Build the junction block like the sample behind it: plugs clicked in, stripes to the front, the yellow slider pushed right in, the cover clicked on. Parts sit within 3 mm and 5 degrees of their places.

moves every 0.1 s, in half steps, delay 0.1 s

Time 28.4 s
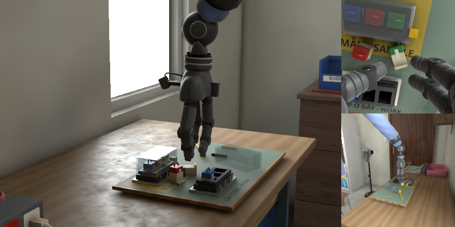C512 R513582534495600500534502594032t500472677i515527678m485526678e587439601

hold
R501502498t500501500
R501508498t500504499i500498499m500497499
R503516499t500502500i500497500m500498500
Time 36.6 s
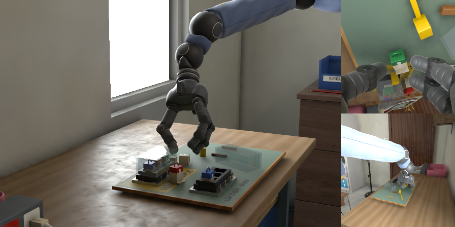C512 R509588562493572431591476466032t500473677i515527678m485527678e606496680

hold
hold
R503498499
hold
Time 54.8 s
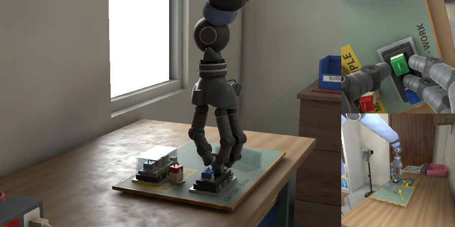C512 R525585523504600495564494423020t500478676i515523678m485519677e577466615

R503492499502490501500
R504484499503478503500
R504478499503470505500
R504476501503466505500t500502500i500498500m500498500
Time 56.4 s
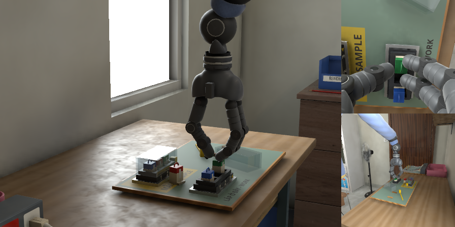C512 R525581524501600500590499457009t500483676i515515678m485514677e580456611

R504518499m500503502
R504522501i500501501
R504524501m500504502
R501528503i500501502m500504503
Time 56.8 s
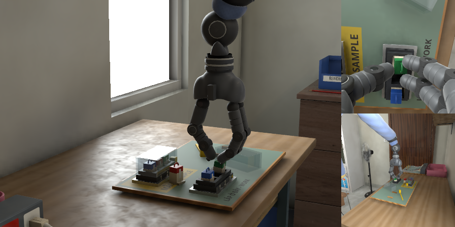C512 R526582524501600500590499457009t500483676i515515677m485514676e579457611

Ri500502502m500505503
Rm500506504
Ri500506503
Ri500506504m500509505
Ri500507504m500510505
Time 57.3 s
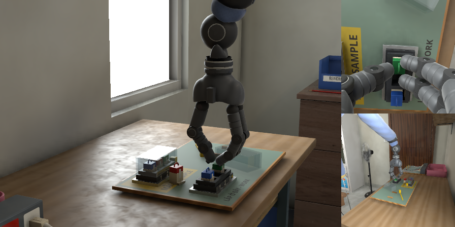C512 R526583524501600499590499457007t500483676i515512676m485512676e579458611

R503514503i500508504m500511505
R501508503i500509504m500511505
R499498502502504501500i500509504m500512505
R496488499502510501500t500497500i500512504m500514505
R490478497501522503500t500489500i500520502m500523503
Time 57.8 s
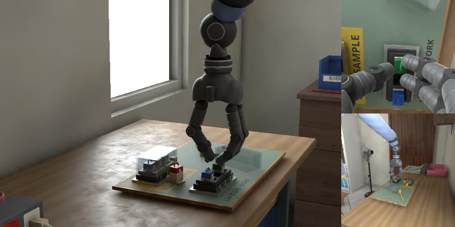C512 R525582524501600500590499456010t500483676i515515678m485515678e579458611

R483472495501534503500t500486500i500516499m500519499
R477476493502548501500i500507498m500507497
R471486491500560500500i500500498m500498497e490518486
R467494492500568500500m500495498e491514482
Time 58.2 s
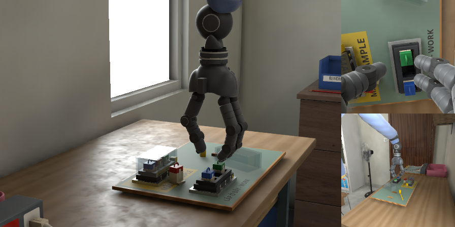C512 R522578524500600500577500436042t500470676i515533679m485536680e579458611

R467496492500572500500e494500473
R468496490502572501500e492508472
R468496490501572503500e491512474
R467498492499572502500e494506473
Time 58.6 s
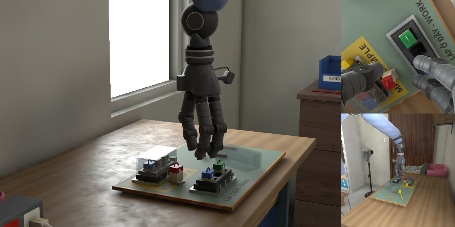C512 R515577522501600500536500407040t500468676i515531678m485531678e577459606

R467498492500570500500e493510475
R473496493500560500500e489522482
R478498495499550502500e490516484
R485500495501534503500e497500482
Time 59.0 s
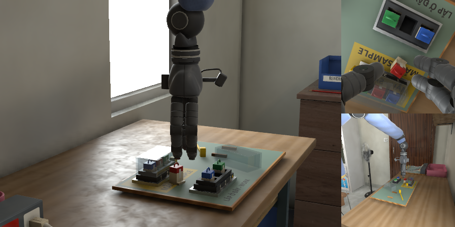C512 R508577521501600500487500401040t500468676i515531678m485531678e576461602

R493498496502522501500e502492482
R497498495500510500500e502494488
Re499500496
hold
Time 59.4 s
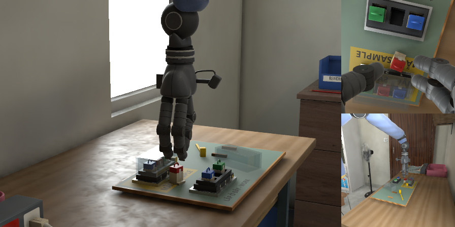C512 R505577520500600500469500405040t500468676i515531678m485531678e576460599

R502498501
hold
hold
R503504499500502500500t500504500i500494499m500495500
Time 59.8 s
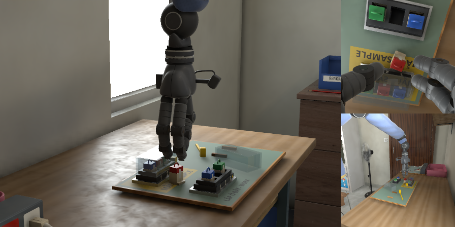C512 R505577521500600500469500405040t500468676i515531678m485531678e576460599

R503512499
R503524499t500504500i500494500m500495500
R504530499t500503499i500498499
R504534499t500512496i500491497m500491497
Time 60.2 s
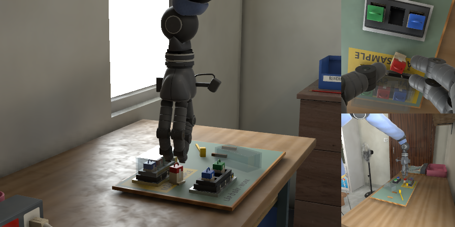C512 R505580521500600500468500405032t500472676i515526678m485527678e575462599

R503528499t500504499i500497499m500497499
R501520498t500510497i500492498m500492497
R501512498t500495503i500504502m500503502
hold
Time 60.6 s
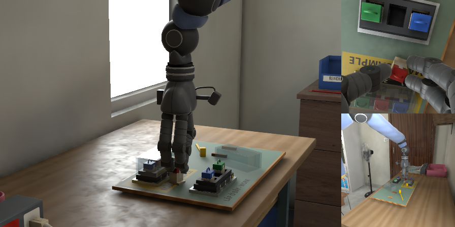C512 R506586521500600500468500405019t500479674i515521676m485521676e574466600

Rt500492503m500505502
Rt500496501m500502501
Rt500499500m500501500
Rt500505500i500496500m500496500
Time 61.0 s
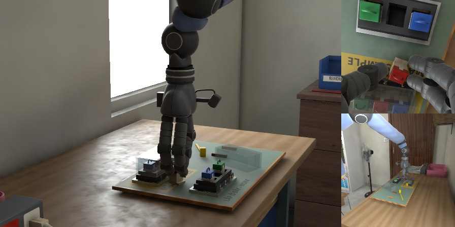C512 R506587521500600500468500405029t500473677i515524678m485525678e574466600

Rt500506500m500495500
Ri500495500m500495500
Rt500506500i500495500m500495500
Rt500506500i500495500m500495500
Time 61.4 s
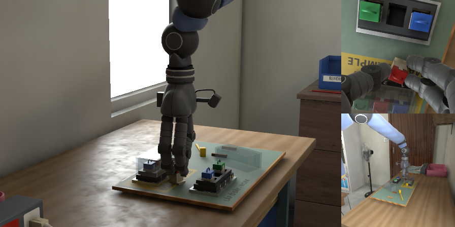C512 R506587521500600500468500405019t500479677i515520678m485521678e574466600

Rt500501500i500495500m500499500
Ri500495500
Rt500499499i500495500
Ri500495500
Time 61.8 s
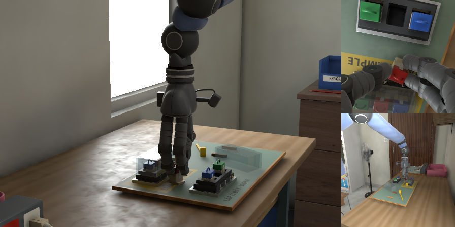C512 R506587521500600500468500405015t500480677i515515678m485521679e574466600

Ri500495500
Ri500495500
Rt500502499i500500499m500498499
Rt500505499i500499499m500495499
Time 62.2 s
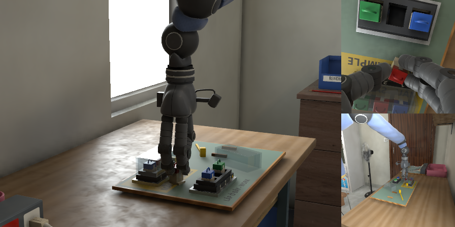C512 R506587521500600500468500405013t500479677i515509678m485520679e574466600

Rt500507498i500498499m500493498
Rt500508497i500496498m500492497
hold
Ri500497499m500491497
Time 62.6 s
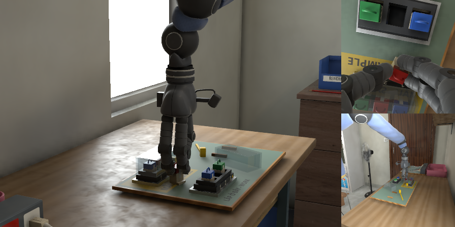C512 R506587521500600500468500405009t500482676i515507676m485520679e574466600

Rt500506498
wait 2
R503494499
R502490501
R506486506
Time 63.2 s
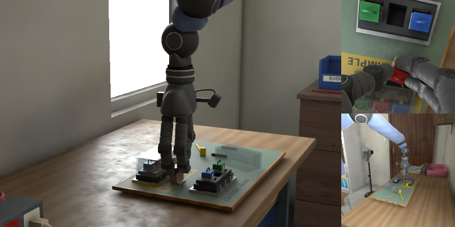C512 R506587521500600500468500405008t500482676i515505676m485520678e574466600

R512486514
R522484530
R528486543e514484548
R535490555
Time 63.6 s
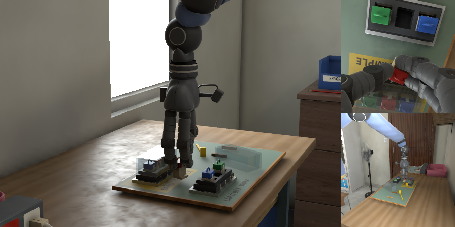C512 R508584524500600500468500405008t500482676i515505676m485520678e575464604

R540494559
R539500556
R532504546502500501500
R522508530
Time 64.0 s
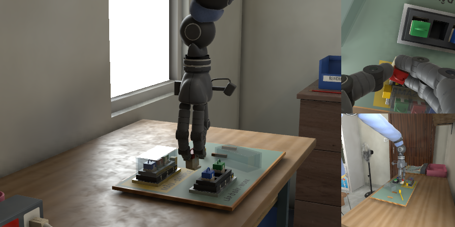C512 R516583536500600500468500405008t500482676i515505676m485520678e579461618

R514510517
R506512506e499506504
R502510501
R501506496
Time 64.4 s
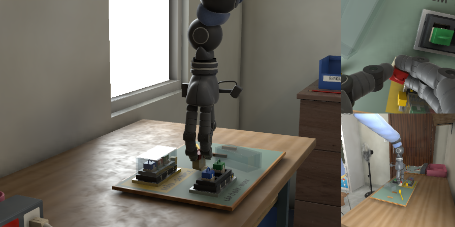C512 R519586541499600500468500405008t500482676i515505676m485520678e580462623

Rt500504499m500493498
R503500499t500501499m500497499
Rt500499500i500501500m500501500
Rt500498500i500503500m500502500
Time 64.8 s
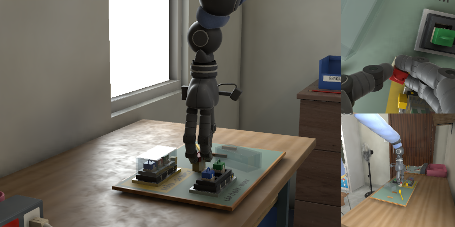C512 R519587541499600501468500405008t500481676i515505676m485520679e580462622

Rt500497500i500504500m500504500
Rt500496500i500505500m500504500
Rt500492500i500516502m500507500
Rt500495500i500516502m500503500
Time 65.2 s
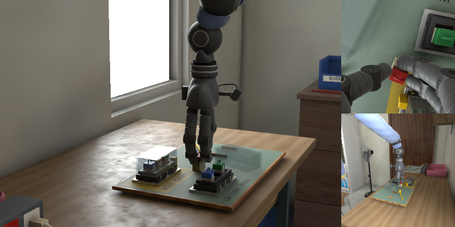C512 R519587541500600501468500405015t500478676i515508676m485524679e580462622

R501498498i500514502m500501500
hold
hold
hold
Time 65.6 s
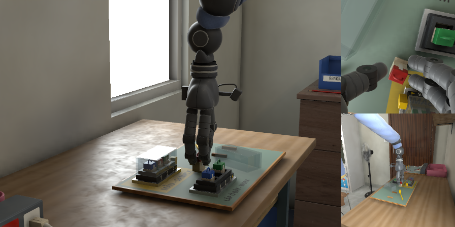C512 R519587541500600501468500405029t500473676i515524678m485527679e580462622

R501494498500496500500t500495500i500506500m500504499
R501490498500490500500
R501484498500478500500
R499482497500464500500m500502500
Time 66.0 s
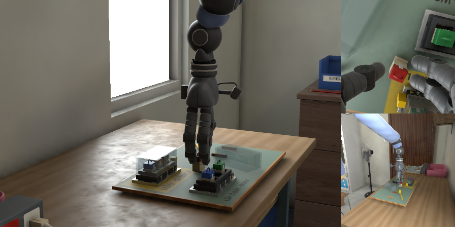C512 R519586541500600500471500404036t500470676i515528678m485529678e580462622

R499480497500448500500
R496478499500436500500e509466484
R496476499500428500500e511460478
R496478499500424500500e511462478
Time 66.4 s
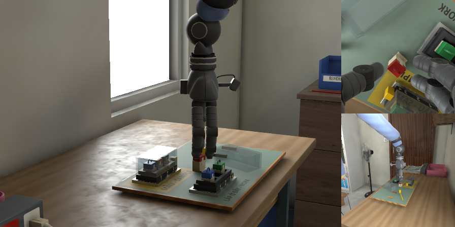C512 R518582541500600500513500401039t500468676i515530678m485530678e582456621

R498480499500424500500e510468480
R497482501500428500500e510470480
R498484499500438500500
R496484499500450500500
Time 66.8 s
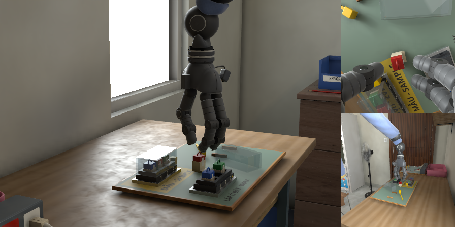C512 R517579542500600500562500421039t500468676i515530678m485530678e585448616

R498490499500466500500
R501494498500478500500
hold
R501496498
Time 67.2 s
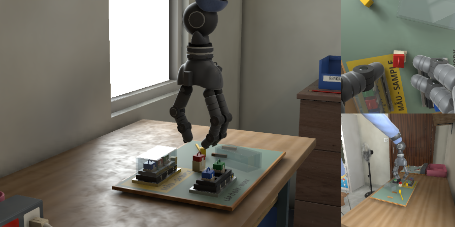C512 R517577542500600500578500438039t500468676i515530678m485530678e586444615

hold
hold
R503504497t500503500i500496500m500496500
R503512497t500504500i500495500
R503522499502500501500t500504500m500496500
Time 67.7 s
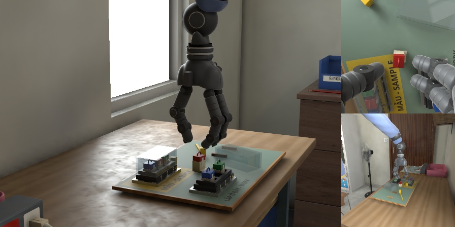C512 R517578541500600500578500437037t500470676i515529678m485529678e586444614

R501530498t500500501i500499500m500500501
R501532498t500503499i500498499m500497499
R503530499t500502500i500499500m500498500
R503520499t500503499i500498499e491514495
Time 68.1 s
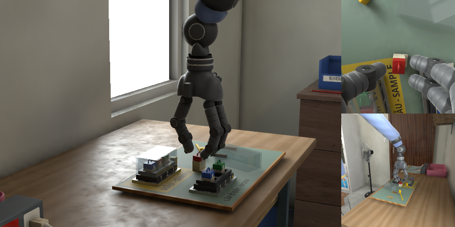C512 R517584542500600500578500437031t500472676i515525678m485526678e584448614

R503512499t500504499i500496499m500497499
Rt500499500i500501500m500501500
R501500496t500501500i500499500m500499500
Rt500504500i500498500m500497500
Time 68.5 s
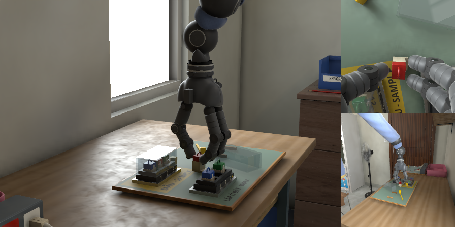C512 R517587542500600501578500437027t500475676i515524677m485524677e583449614

Rt500506498i500496499m500495499
Rt500501501i500499501m500498501
Rt500502501i500498501m500497501
Ri500498501m500497501
